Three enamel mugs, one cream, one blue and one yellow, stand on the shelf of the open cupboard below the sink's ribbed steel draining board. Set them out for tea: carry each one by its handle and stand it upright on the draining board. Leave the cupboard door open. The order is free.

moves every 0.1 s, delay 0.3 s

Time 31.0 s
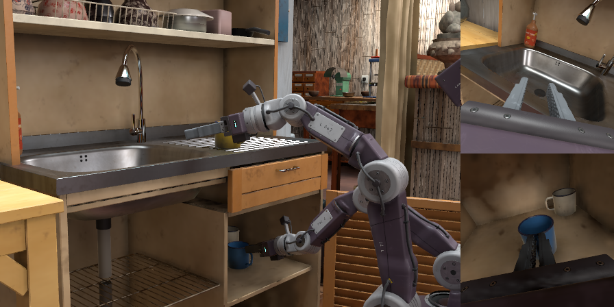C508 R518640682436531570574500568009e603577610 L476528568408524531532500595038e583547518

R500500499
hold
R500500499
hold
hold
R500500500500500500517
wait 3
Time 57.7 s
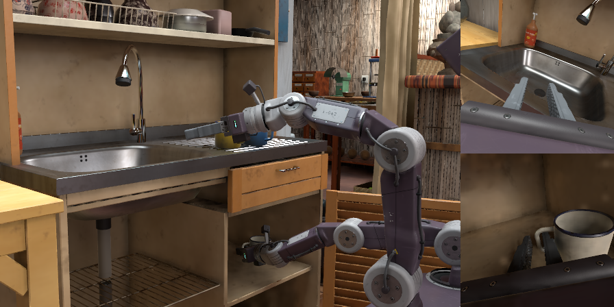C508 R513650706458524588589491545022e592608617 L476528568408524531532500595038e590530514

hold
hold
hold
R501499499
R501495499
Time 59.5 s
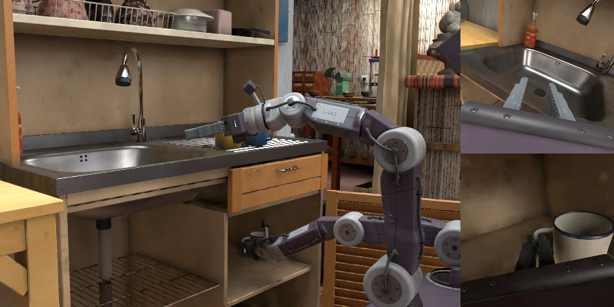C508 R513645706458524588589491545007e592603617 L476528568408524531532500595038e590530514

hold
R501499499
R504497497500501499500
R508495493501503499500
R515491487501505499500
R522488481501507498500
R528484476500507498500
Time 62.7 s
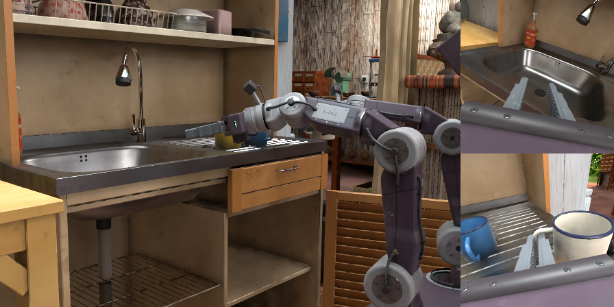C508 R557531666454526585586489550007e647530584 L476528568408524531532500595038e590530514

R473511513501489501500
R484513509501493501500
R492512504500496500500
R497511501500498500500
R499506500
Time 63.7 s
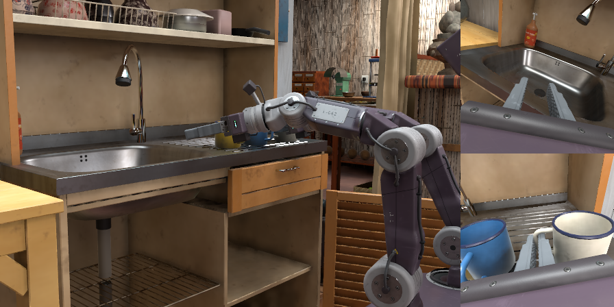C508 R534536677429524567566489574007e633535596 L476528568408524531532500595038e590530514

hold
R507497494
R513495488
R517493484
R518492482
R522488476498500501500
R525483470496500502500
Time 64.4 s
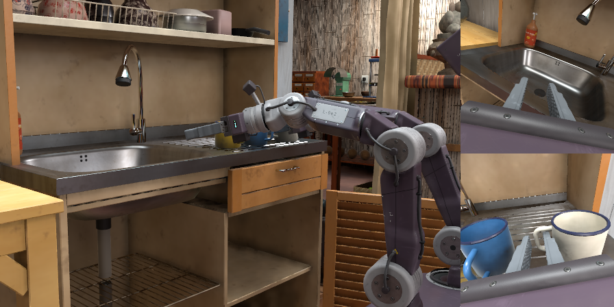C508 R536535675429524567566489574024e636534594 L476528568408524531532500595038e590530514

R526475471495500503500
R525470478495501504540
R520472486496502504540
R514477493497502502540
R507486498498501501531
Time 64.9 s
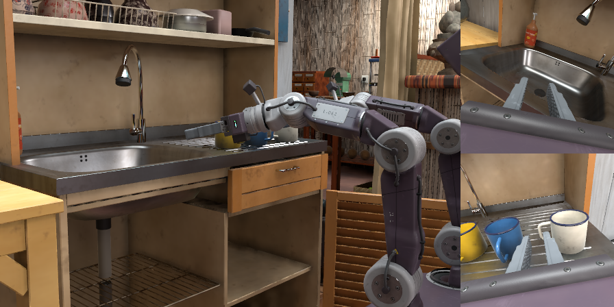C508 R548528662429524566567494574024e648530585 L476528568408524531532500595038e590530514

hold
hold
hold
hold
hold
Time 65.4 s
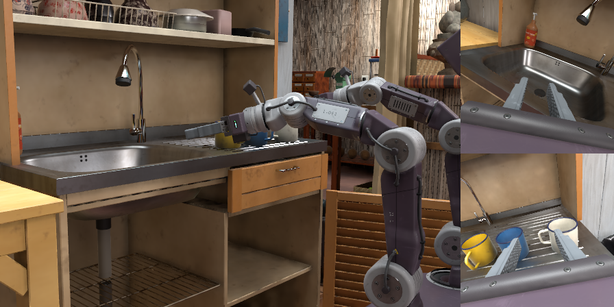C508 R554518658429524566569500573064e651530583 L476528568408524531532500595038e590530514

hold
hold
hold
hold
hold
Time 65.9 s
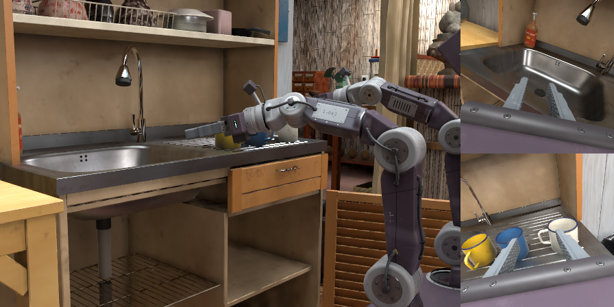C508 R554518658429524567569500573070e651530584 L476528568408524531532500595038e590530514

hold
hold
hold
hold
hold
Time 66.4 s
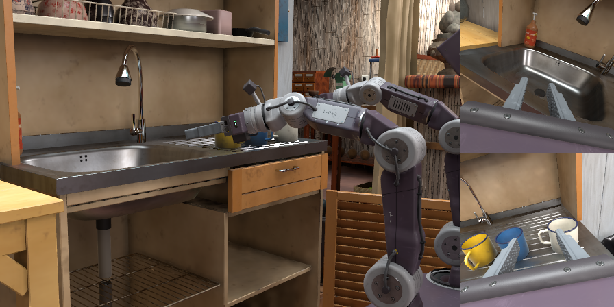C508 R554518658429524567569500573070e651530584 L476528568408524531532500595038e590530514

done
